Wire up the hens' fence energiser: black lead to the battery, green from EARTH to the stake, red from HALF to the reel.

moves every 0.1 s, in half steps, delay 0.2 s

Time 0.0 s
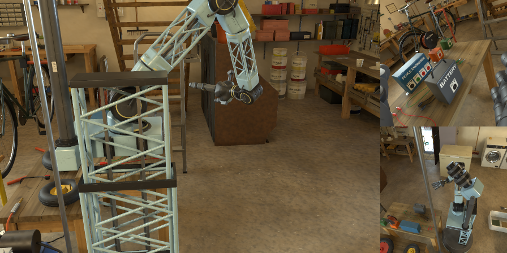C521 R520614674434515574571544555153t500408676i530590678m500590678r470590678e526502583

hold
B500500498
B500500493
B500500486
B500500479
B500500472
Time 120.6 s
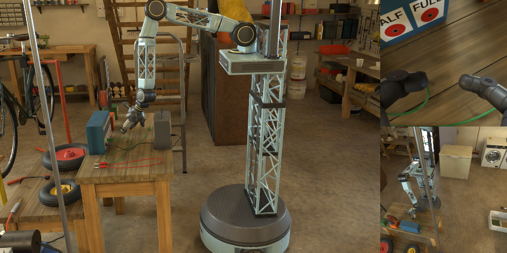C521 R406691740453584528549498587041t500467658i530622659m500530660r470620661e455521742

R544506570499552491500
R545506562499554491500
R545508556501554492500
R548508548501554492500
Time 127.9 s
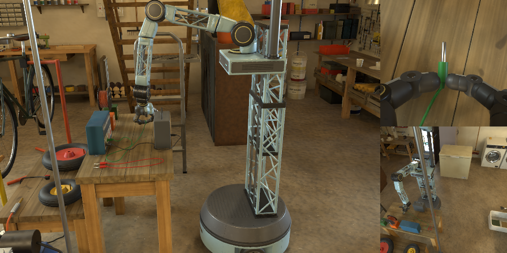C521 R426696785497588548595487530006t500483658i530600674m500513661r470602673e453524767

R468490554497462503500t500515491i500502499m500477485r500500499
R468492554497462501500i500503498m500476484r500501499
R468494554497462501500t500516490i500503499r500502499
R468494554499462504500m500475483
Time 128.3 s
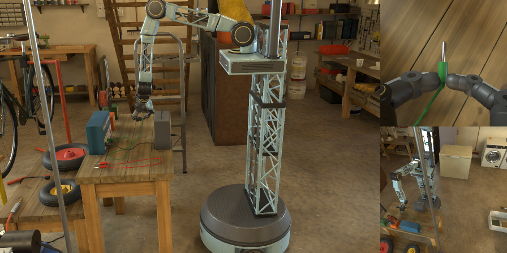C521 R419694796482588544583489555006t500484658i530600674m500513661r470600673e455520771

R468494556497462503500
R468496556497462503500t500517489i500499500m500473482
R466496555497462503500
R466498555497462503500t500518488i500498501m500472480r500499501
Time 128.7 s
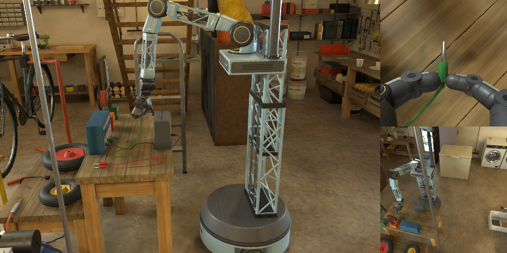C521 R412693808471589536565491576006t500484658i530602673m500513661r470601673e457519782

R466496555497462503500
R465498557497462501500i500498501m500471479r500498501
R466500555496462500500
R464500555495462502500t500519487i500498501m500470478r500497501
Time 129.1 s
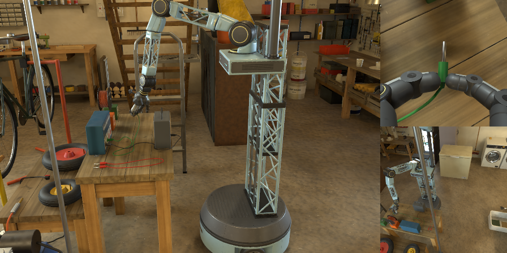C521 R405693819462589525542493590006t500484658i530600674m500513661r470601673e462520800

R465502557495462502500
R464502555496462500500t500520486i500498501m500469476r500498501
R462502548496464500500
R464502538497470501500t500521485i500498501m500468475r500498501
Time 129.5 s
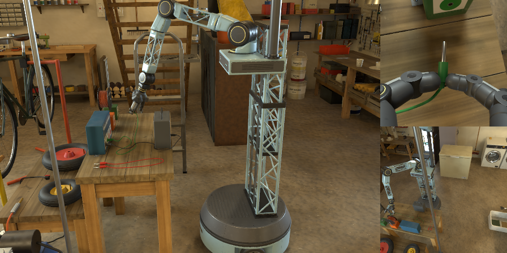C521 R397693830457589511516495599006t500484658i530598675m500513661r470598674e469523819

R468504528497478503500
R475504514497486503500
R483504504499492502500i500498501r500498501
Rt500520486i500498501m500469477r500498501
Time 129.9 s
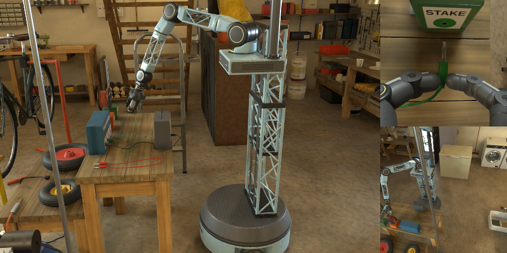C521 R390694837455589501496497600006t500484658i530597676m500513661r470596675e476530832

R497500497t500517489i500495502m500474482r500495502
Rt500514491i500494503m500478486r500492503
Rt500511494i500495502m500483490r500495502
Ri500499500r500500501
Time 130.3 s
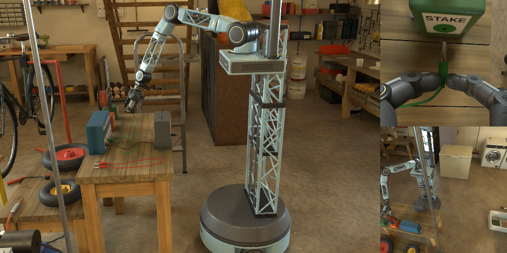C521 R389694837455589500493497600006t500484658i530593677m500513661r470593677e477532834

R496500499i500502499r500503499
R492500499498500499500
R490500498t500511493i500503499r500502499
R489500500
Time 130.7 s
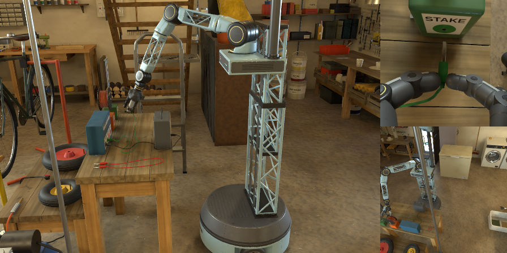C521 R388695837455589500494497600006t500484659i530591678m500513661r470591678e477532834

R489500500
R490502498500498500500
R490502498
R489500500
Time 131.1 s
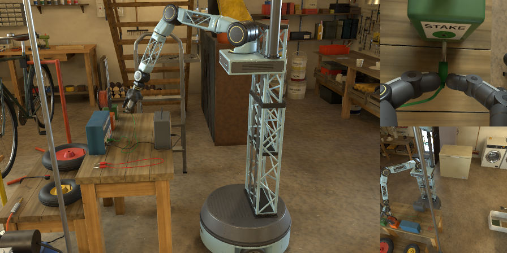C521 R386695837455589499493498600006t500484659i530593677m500513661r470593677e476533833

R489498500
R490498498i500501499r500501499
R490500498
R490500498
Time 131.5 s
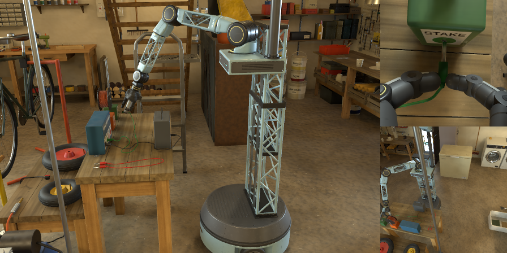C521 R384695837455589499493498600006t500484659i530593677m500513661r470593677e475534832

R490500498
R489498500
R489500500
R489500500
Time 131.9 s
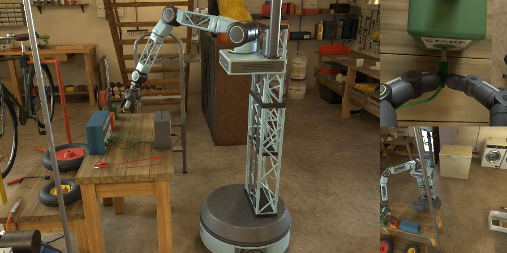C521 R382695836455589499493498600006t500484659i530594676m500513661r470594676e474535831

R487500499t500513491m500480487r500501500
R500500500t500516490m500476484
Rt500517489m500474482
hold
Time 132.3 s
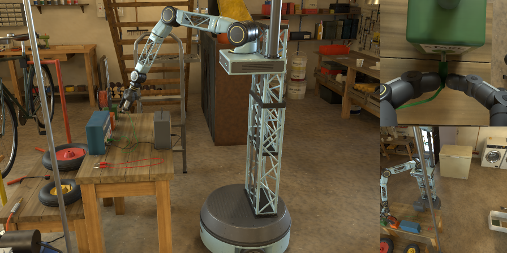C521 R380695836455589499493498600006t500484659i530594676m500513661r470595676e473536830

R504500500
hold
hold
Rt500514490m500477485
R502500501t500506497m500490495
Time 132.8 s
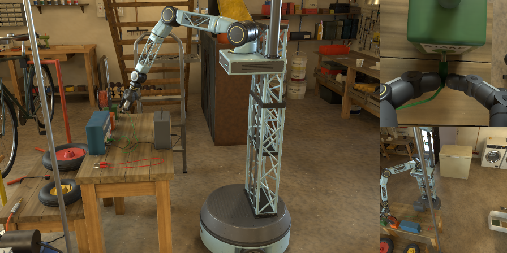C521 R380695836455589499493498600006t500484659i530594676m500513661r470595676e473535830

R506504500499502502500t500499500m500500501
R513508501499504502500m500501500
R516512502499506502500t500499500
R515512501499506504500t500498500m500502500
R508508501t500497500m500503500
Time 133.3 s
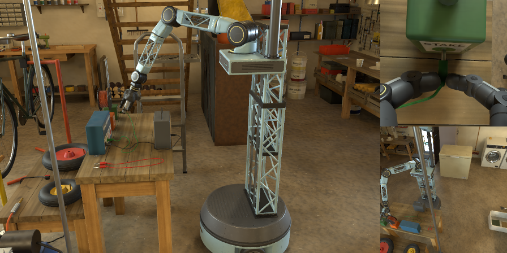C521 R381696837454589499494498600007t500483659i530594676m500513662r470595676e474536831

Rt500494499i500511494m500505499r500511494
Rt500496499i500520489r500519489
Rt500497499i500520489r500520488
Rt500499500i500515491r500518488
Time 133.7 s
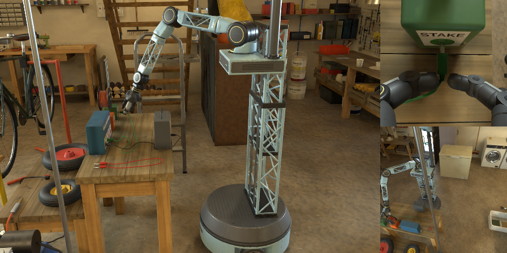C521 R383697837453588500497498600013t500480658i530596675m500516661r470597675e475537833

Rt500503500i500513490m500497499r500513490
Rt500506500m500494499r500508493
hold
Rt500505500m500495500
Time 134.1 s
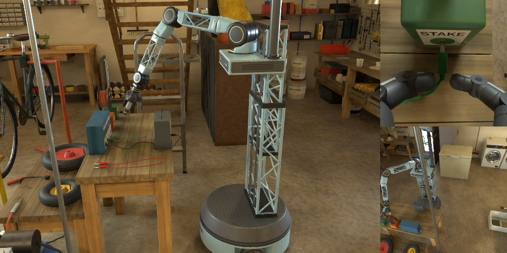C521 R383697837453588500497498600017t500478658i530620662m500518660r470621660e475537833

Ri500503497m500495500
Rt500504500m500495500
Rt500504500m500501500
Rt500502500
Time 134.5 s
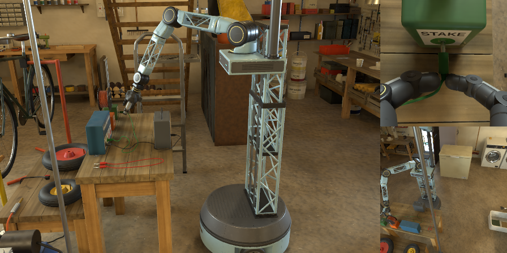C521 R383697837453588500497498600005t500483658i530622659m500512660r470624657e475537833

Rt500507496i500501499m500487493r500498502
Rt500514490i500498502m500475484r500495504
Rt500519486i500494504m500468476r500493506
Rt500519486i500492506m500471478r500492506
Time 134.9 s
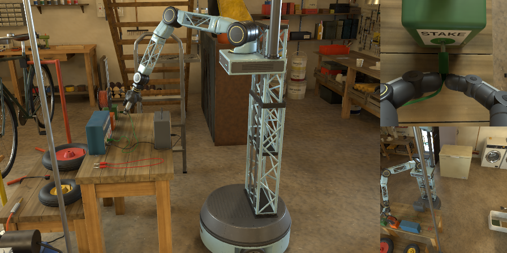C521 R383697837453588500497498600001t500486658i530621661m500510659r470623658e475537833

Rt500516490i500492506m500475484r500492506
Rt500512493i500492505m500482489r500492506
Rt500510495i500492505m500485492r500492505
Rt500509496i500496502m500488494r500492505
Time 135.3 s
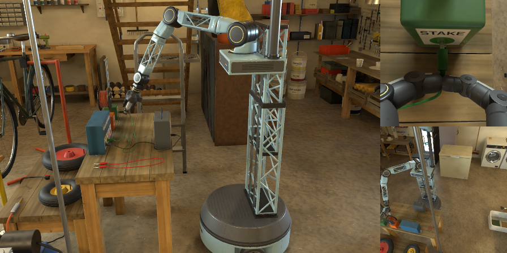C521 R383697837453588500497498600000t500488656i530612667m500505657r470614665e476537833

Rt500507497i500497501m500490496r500494504
Rt500505497i500501499m500493497r500500501
R494500498t500505497i500504497m500494497r500504498
R491500496t500506497i500506496m500493497r500505497
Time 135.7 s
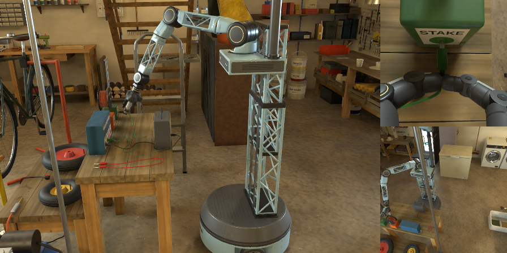C521 R384697837453588500497498600000t500487658i530605671m500505658r470606670e476537833

R488500498i500505497m500492496r500504497
R486500497t500505497i500504498m500495498r500503498
R486500497t500503498i500504498m500497499r500504497
R484498498i500504498r500504497
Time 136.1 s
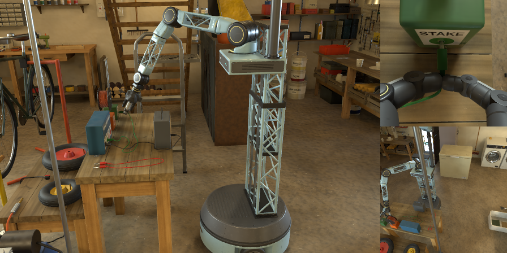C521 R383697837453588500497498600000t500487658i530611667m500505658r470611667e476537833

R482498497i500503498r500504497
R480498497i500502498r500503498
R480498497i500504497
R478498496
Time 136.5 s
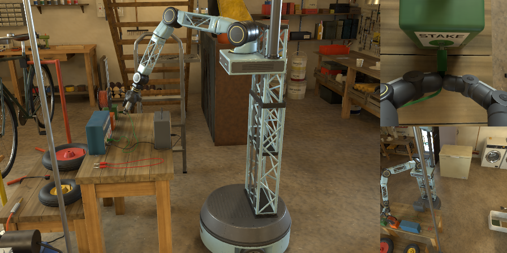C521 R383697837453588500497499600000t500486658i530616665m500507658r470615664e475537833

R480500497
R482500497
R482498497
R482498497
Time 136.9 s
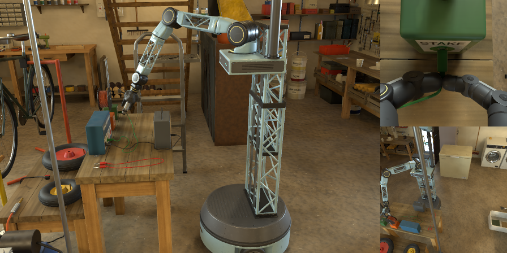C521 R380697837453588500497499600000t500486658i530618663m500507658r470617663e474538832

R482498497
R480498497
R477500498
R475498497
